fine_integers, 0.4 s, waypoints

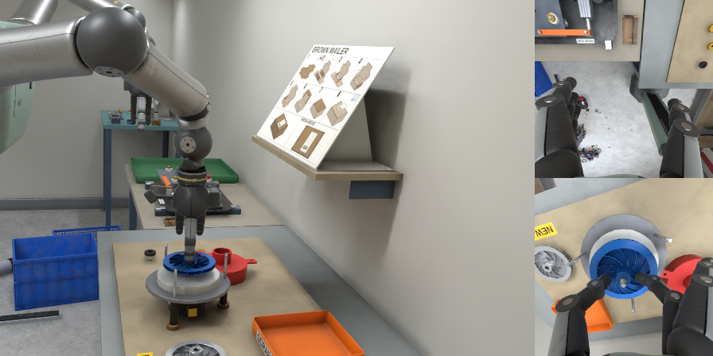R 494 -236 150, 1 -1 -100, 10 100 -1, 35, tips 0 -28 145, 23 100 131, 0 24 147, -23 99 132. L 398 391 323, 0 0 -100, 0 -100 0, 126, tips 0 76 145, 23 -74 147, 0 -74 147, -23 -74 147. Base. Camera 372 -1280 572, 25 94 -23, 97 -24 8
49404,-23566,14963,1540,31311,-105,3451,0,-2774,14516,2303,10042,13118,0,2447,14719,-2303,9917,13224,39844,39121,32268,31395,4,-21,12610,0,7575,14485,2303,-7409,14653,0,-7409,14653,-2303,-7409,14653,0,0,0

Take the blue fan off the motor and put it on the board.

49431,-23548,14671,1536,31297,-101,585,0,-2016,14426,2303,10320,12851,0,1661,14626,-2303,10218,12938,39799,39145,32269,31396,6,-3,12610,0,7575,14485,2303,-7410,14652,0,-7410,14652,-2303,-7410,14652,2,7,1
